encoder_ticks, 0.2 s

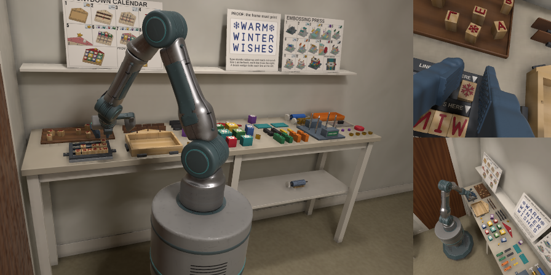R joints -53 19 129 -99 29 -47, 448 354 62, 70 13 -70, 18 -98 0, 23. Torso joints 39. Base. Camera -867 211 609, 90 -21 -38, -19 -98 9
1446,2268,3515,918,2381,1514,23,39,0,0,2048

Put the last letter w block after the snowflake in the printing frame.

1469,2299,3421,1072,2373,1363,31,39,0,0,2048
